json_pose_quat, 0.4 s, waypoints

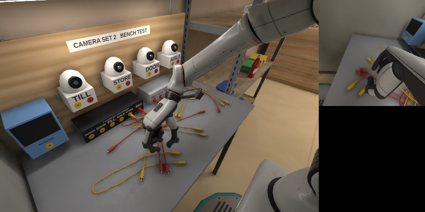R 473 142 850, -37 14 -92, 34 94 0, 13, tips 24 42 155, 25 91 156, 9 62 105, -14 57 94, -30 56 84. Base. Camera 240 401 1344, 55 -55 -63, -71 -71 0
{"arm": {"position": [0.473, 0.142, 0.850], "rotation": [0.200, -0.168, -0.965, -0.037], "gripper": 0.013, "thumb": [0.024, 0.042, 0.155], "index": [0.025, 0.091, 0.156], "middle": [0.009, 0.062, 0.105], "ring": [-0.014, 0.057, 0.094], "little": [-0.030, 0.056, 0.084]}, "base": [0.000, 0.000, 0.000]}

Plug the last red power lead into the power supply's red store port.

{"arm": {"position": [0.465, 0.152, 0.833], "rotation": [0.224, -0.131, -0.965, -0.029], "index": [0.024, 0.091, 0.156], "middle": [0.008, 0.061, 0.105], "ring": [-0.014, 0.057, 0.093], "little": [-0.030, 0.056, 0.085]}}
